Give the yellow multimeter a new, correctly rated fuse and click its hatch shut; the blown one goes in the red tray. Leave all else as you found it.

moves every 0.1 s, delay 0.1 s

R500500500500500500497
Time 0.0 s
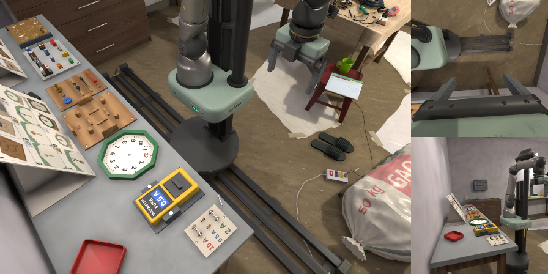C553 R555612381500600500568500427110e502548455

R495501497499503499500
R487504492498508498492
R477507485498514497500
R469509478497519496493
R463511474496523495500
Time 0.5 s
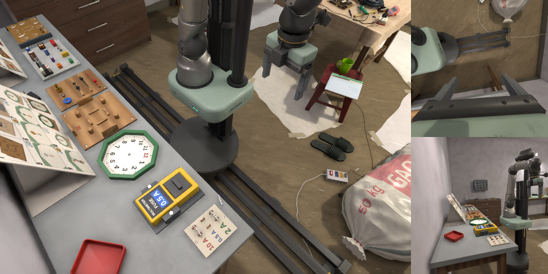C553 R548614376503600497555496417095e500548455

R460512473496525494494
R458512472497526493500
R457512472497526493493
R458512472497526493500
R458512472497526492494
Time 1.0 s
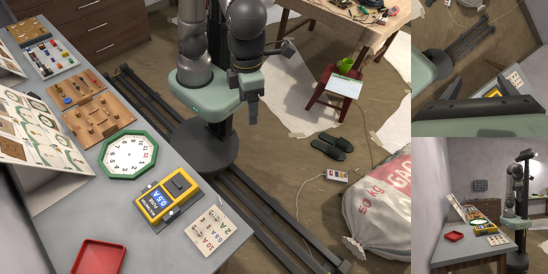C553 R525621361512598487509486401082e495547455

R458512472498526491500
R458512472499525490494
R458512471499525490500
R458512471499525490493
R458513472500525489500e501507476
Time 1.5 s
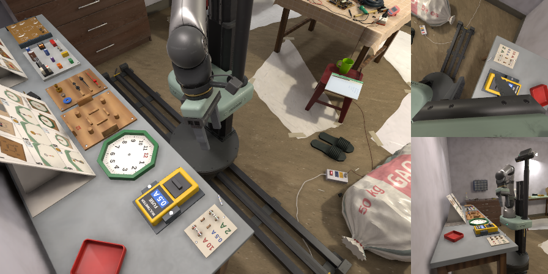C553 R501628345521595477458487410063e494549448

R458515473501526488497e501509473
R465520476500522489500
R473527482500515492500
R483528489500508496500
R493524495500503498500
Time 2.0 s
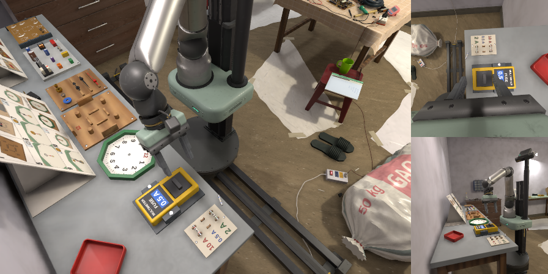C553 R482639333528591469426500433060e493554433

R499515499
R500506500
hold
hold
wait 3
R499508500500500501490
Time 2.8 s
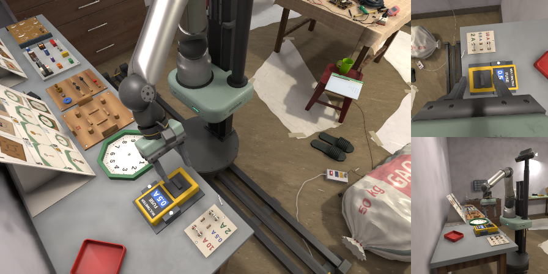C553 R481645332528591468425500434060e492556429

R498516499500500501477
R497521499500501500500
R496521499500501500494
R497519499
R499516499500500500497
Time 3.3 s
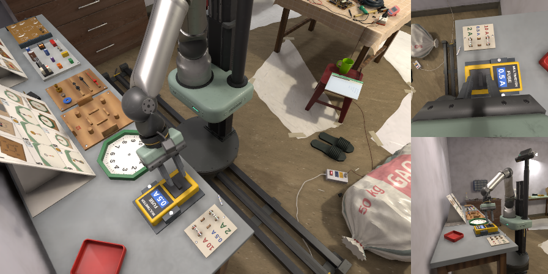C553 R480655332527591468424500434031e492558425

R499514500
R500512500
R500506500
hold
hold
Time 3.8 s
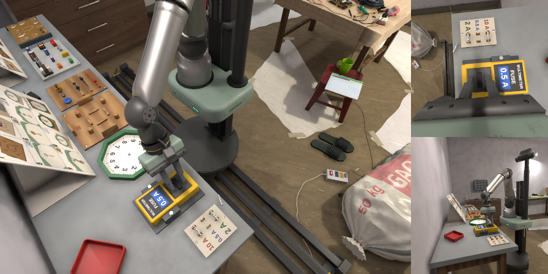C553 R480660331527591468424500435028e492559422

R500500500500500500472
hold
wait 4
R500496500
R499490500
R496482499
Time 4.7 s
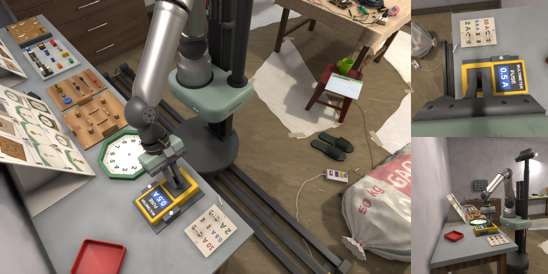C553 R480660331527591468425500434011e491559422

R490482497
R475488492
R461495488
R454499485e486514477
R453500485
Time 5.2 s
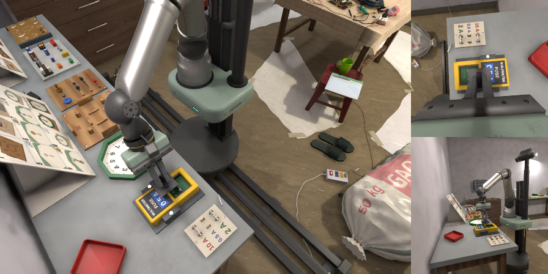C553 R466652327527591468424500434011e487562418

R452501485
R452501485
R454505485
R458511486
R473523492
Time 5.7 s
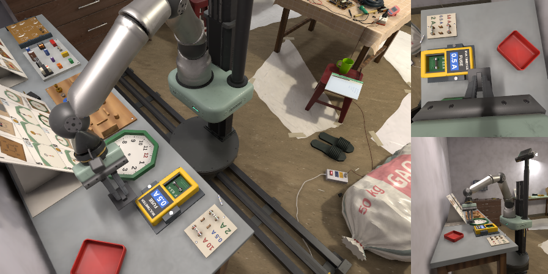C553 R443653320527591469425500434011e476570408

R490532497
R499529499
R500521500
R500514500
R500509500
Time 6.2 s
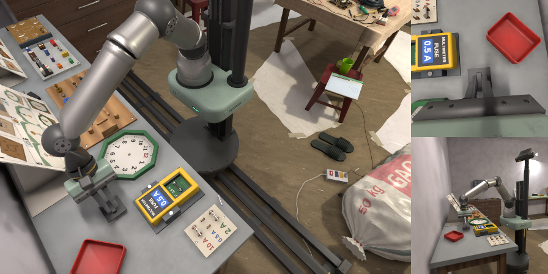C553 R435667318527591468424500434011e471578402

hold
R500501500
hold
hold
R500501500500500500515
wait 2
